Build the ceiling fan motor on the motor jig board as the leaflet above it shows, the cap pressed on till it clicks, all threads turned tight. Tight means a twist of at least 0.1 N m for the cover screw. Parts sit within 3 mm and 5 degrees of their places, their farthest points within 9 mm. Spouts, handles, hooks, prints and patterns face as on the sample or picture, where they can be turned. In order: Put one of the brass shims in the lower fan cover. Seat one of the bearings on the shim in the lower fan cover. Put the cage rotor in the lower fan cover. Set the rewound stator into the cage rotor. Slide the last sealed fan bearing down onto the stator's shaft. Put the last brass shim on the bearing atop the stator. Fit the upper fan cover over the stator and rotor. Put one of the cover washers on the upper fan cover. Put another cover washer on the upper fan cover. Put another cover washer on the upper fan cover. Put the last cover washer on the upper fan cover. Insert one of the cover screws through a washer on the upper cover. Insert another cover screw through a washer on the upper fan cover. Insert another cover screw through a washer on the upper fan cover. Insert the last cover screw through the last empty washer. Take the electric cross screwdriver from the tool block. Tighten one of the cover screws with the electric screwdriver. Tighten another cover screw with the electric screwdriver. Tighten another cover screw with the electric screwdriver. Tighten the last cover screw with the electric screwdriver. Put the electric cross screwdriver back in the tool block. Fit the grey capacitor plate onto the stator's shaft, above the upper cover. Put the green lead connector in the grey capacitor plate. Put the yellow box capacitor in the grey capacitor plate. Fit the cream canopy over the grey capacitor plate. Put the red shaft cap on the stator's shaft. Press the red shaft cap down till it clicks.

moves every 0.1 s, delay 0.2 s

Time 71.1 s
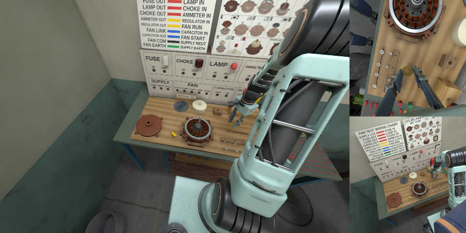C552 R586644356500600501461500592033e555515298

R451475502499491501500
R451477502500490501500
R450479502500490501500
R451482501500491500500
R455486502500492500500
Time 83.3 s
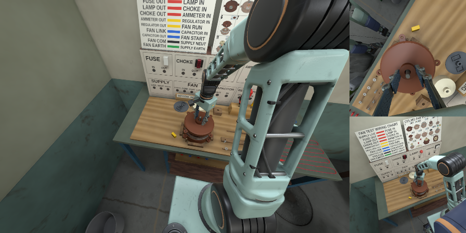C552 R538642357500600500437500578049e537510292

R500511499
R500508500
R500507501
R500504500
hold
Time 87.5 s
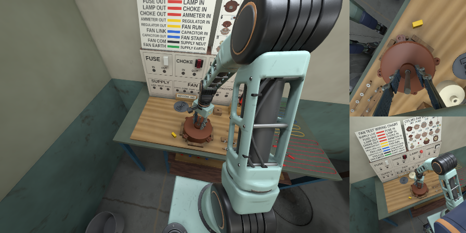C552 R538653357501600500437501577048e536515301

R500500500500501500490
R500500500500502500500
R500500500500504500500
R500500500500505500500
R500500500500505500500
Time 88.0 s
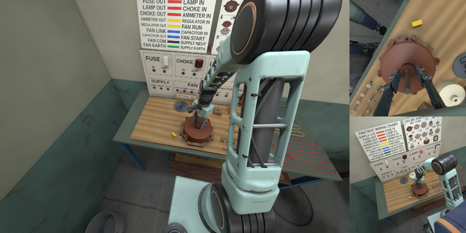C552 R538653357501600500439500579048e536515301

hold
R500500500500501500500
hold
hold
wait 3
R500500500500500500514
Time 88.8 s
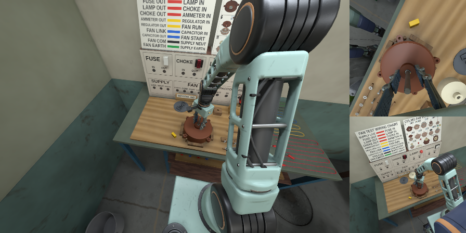C552 R538653357501600500443500582048e536515301

hold
hold
hold
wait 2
R500493500
R500484500500499500500
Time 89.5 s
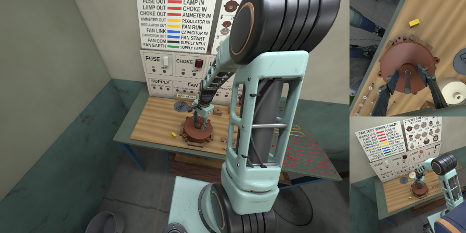C552 R538653357501600500443500582062e536515301

R500474499500492500500
R501467499500483500500
R502459499500476500500
R504452498499472500500
R506450495499469500500
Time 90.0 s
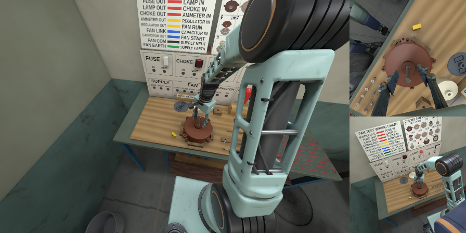C552 R539640356501600500430500571062e538509290

R509452493499469500465
R516457488499469500500
R523464483499469500500
R531486477499469500500
R535509473499469500500
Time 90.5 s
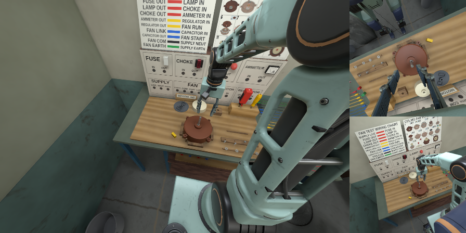C552 R543617353501600500403500526052e540503276

R534526474499468500500
R530534477499468500500
R527539479499468500500
R525541481500468500500
R524543482500468500500
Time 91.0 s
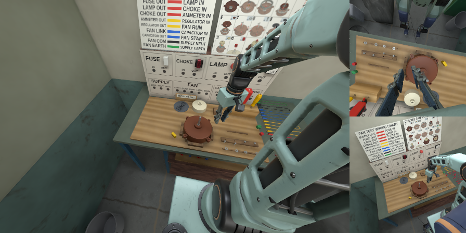C552 R560622340500600500405500467027e543502269

R522543483500468500500
R521545484500467499500
R520544485500468499500
R518543486500470500500
R515539489500473500500
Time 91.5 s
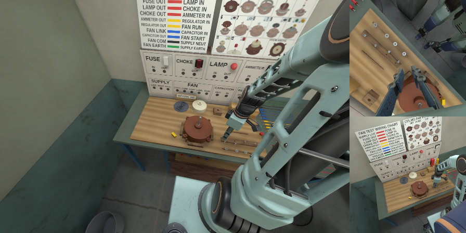C552 R574648329500600500446500416027e555507284

R510529492500480500500
R505517496500488499500
R502508498500494499500
R500504500
R500501500500499500500
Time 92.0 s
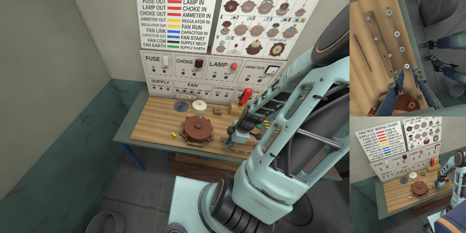C552 R580664325500600500480500402027e565514292

hold
hold
hold
hold
R501507501
R502514501501500500500
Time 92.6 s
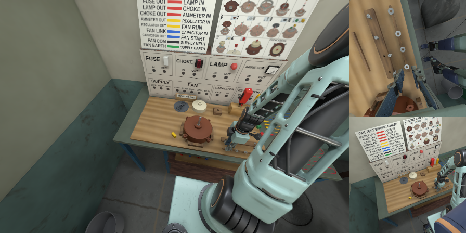C552 R580664325500600500482500402027e565514292

R502516501
R501513500
R500507500
hold
hold
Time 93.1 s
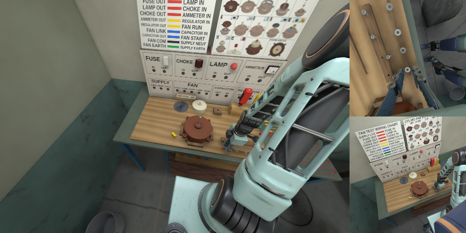C552 R581670325500600500482500402027e568518297

R500500500500500500486
R500500500
hold
hold
hold
hold
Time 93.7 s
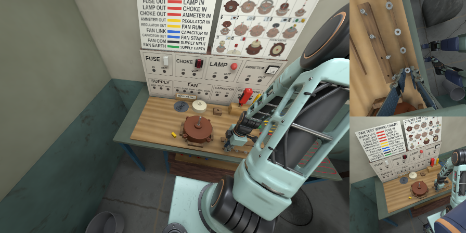C552 R581671325500600500482500402018e568518297

R500500500500500500495
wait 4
R500492500
R500484501500501500500
R498477508500504500500
R496474518500507500500
R492475532499510500500
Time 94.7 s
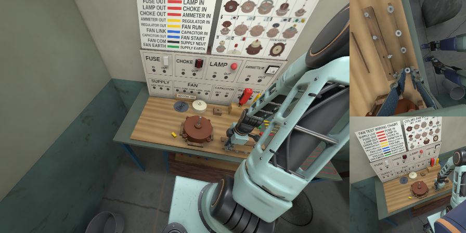C552 R581665327500600501479501402017e565515293

R488478543500512500500
R483483548500513500500
R479487548500513500500
R475489546500513500500
R471491544501513500500
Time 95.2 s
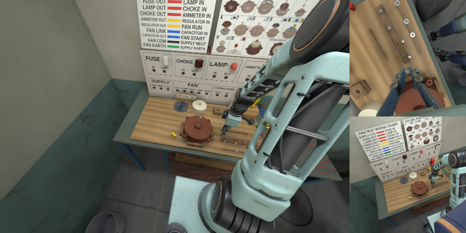C552 R574654346500600500461500408017e558513295

R466493540501513500500
R462494537501514500500
R458495533501514500500
R455497528501513500500
R452498523501513500500
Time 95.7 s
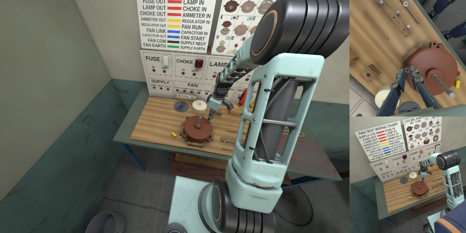C552 R553650370500600500436500423017e546519306

R450500519501513500500e470509510
R451503515500512500500
R457505510500511500500
R470506506501508500500
R484507503501505501500
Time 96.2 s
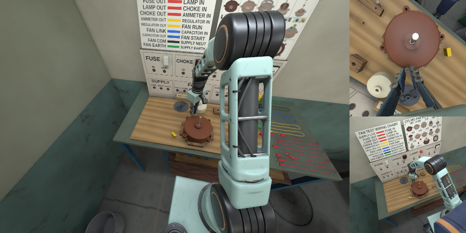C552 R528650379501600499420500440017e531524312

R493505501
R497503500500501501500
hold
hold
R500500500
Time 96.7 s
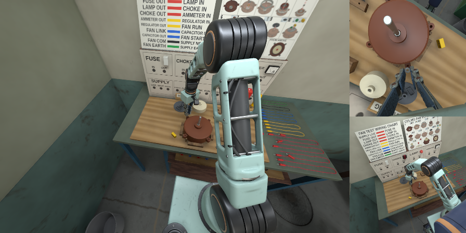C552 R523653380500600500417500444017e528525313

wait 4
R501504497
R501507495
R501510497
R500511499
R500510500
R500507500
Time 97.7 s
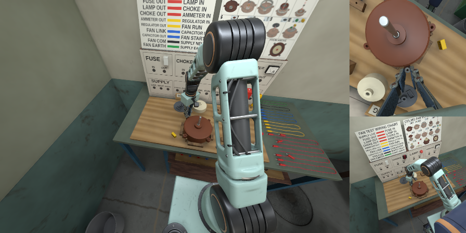C552 R523656379500600500417500444017e529526314

R500504500
hold
hold
hold
R500500500500500500510
R500500500500500500506
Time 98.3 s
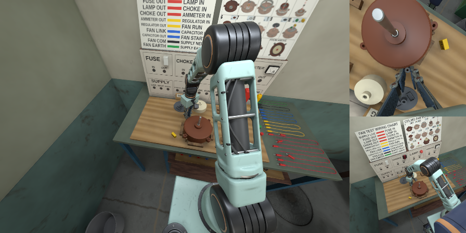C552 R523659379500600500417500444017e528528315

hold
hold
hold
hold
R500492500
R502483500
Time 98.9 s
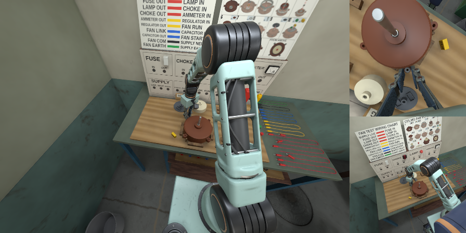C552 R523659379500600500417500444023e528528315

R510479498500497500500
R521480497500495500504
R536485494500492500500
R547490491500489500500
R552495487499488500500
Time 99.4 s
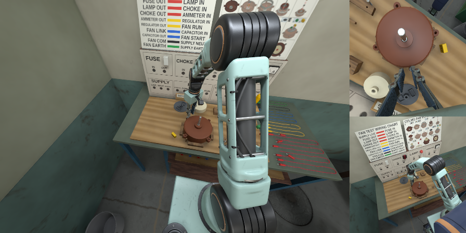C552 R529650378500600500421500439026e531523311

R553499483499488500500
R550501480500488500500
R548501476500488499500
R547502472500489499500
R544504469499489500500
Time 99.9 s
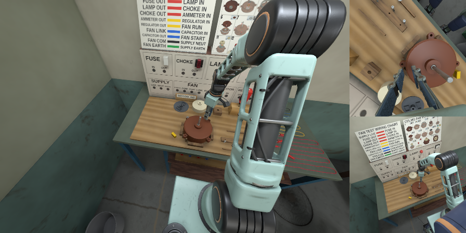C552 R557648369500600500436500423027e546519306

R542506466499488500500
R539507463500488500500
R535508460500488500500
R533509457500488499500
R530512455500488499500
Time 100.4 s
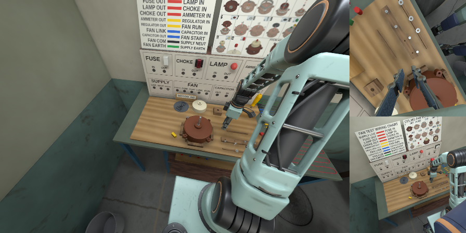C552 R580651351500600501455500411027e558515297

R526513454499488500500e514497486
R521517456499489500500
R517519462500490500500
R511517474500493500500
R505513487499495499500
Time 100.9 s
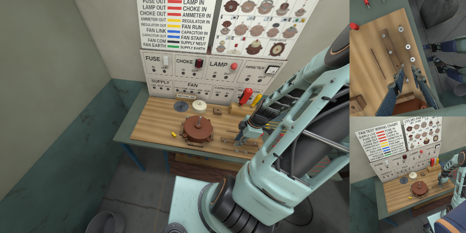C552 R595659327500600501475501403027e568513289

R501508496
R500504498
R501502499500500500500
hold
hold
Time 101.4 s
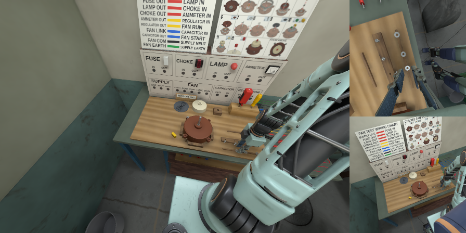C552 R597664321501600500481500402027e573515289

hold
hold
R501504500
R501508501
R502511501
R502512501
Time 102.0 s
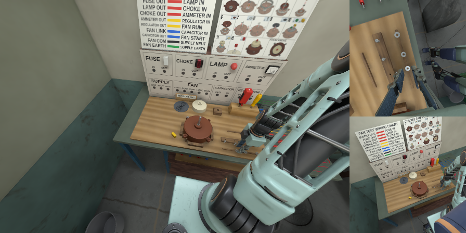C552 R597665321500600500482500402027e574516290

R501511500
R500508500
R500504500500500500500
hold
hold
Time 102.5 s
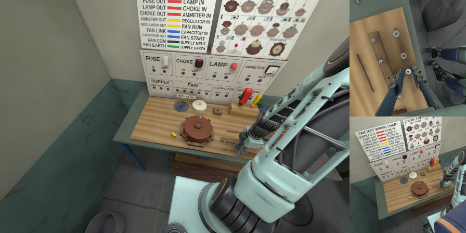C552 R598671321500600500481500402027e577520293

R500500500500500500486
hold
hold
hold
hold
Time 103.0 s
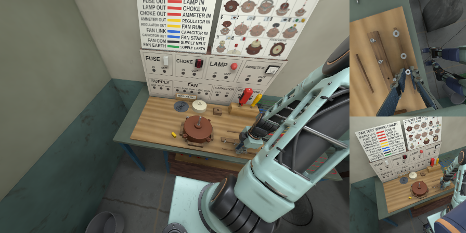C552 R598671321500600500481500402017e577520293

R500500500500500500496
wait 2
R500493500
R499485501500501500500
R493479502500505500500
R485476504500510500500
R472476509500515500500
R461478512500520500500
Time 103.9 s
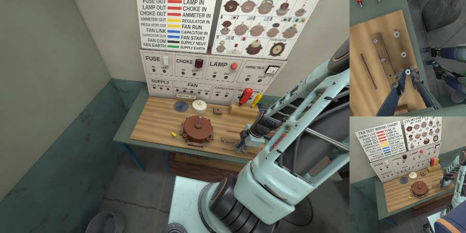C552 R596665322500600500478500402016e573516290

R455481514499522501500
R454484514500522501500
R454487514500522501500
R453490514500522500500
R455494514500521500500
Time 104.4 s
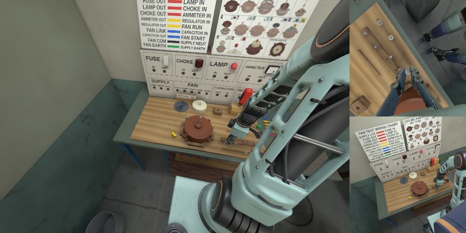C552 R576654328500600500445500416016e555509286

R460498513500519501500
R473502509500514501500
R486506505500508501500
R495505502501504501500
R498503501
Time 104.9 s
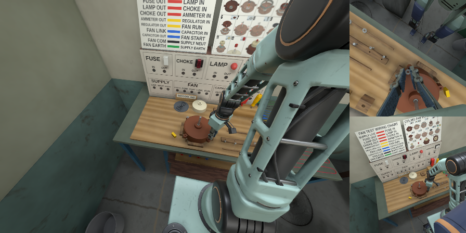C552 R554651335501600500419500441016e543508288

R499501500500501500500
hold
hold
hold
hold
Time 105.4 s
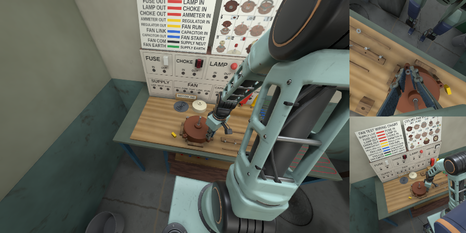C552 R553653336500600500417500444016e543508289

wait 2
R503503498
R504507497
R503510497
R501512499
R500511500
R500507500
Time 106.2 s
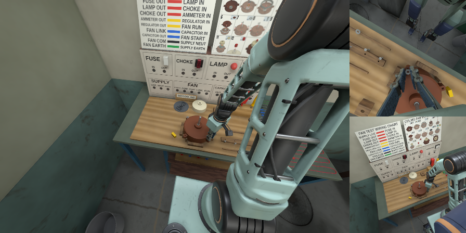C552 R554656335500600500417500444016e544510292

R500503500
R500501500
hold
hold
R500500500500500500510
